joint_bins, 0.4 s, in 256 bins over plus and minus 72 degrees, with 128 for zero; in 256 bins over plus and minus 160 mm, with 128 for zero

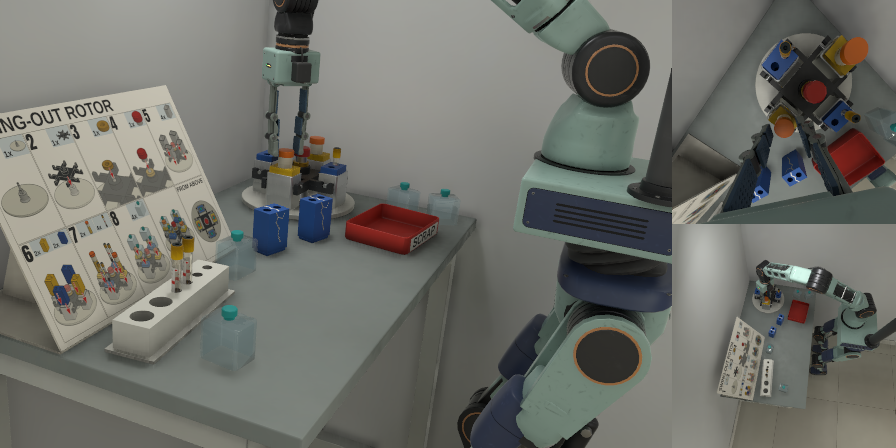R joints -15 50 -40 85 36 58 1, 588 -108 143, 0 0 -100, -57 -82 0, 42. Torso joints 398. Base. Camera -4 1139 468, 33 -88 -33, -92 -38 9

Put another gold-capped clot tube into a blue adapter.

114 120 125 135 125 129 144 60 128 128 128 128
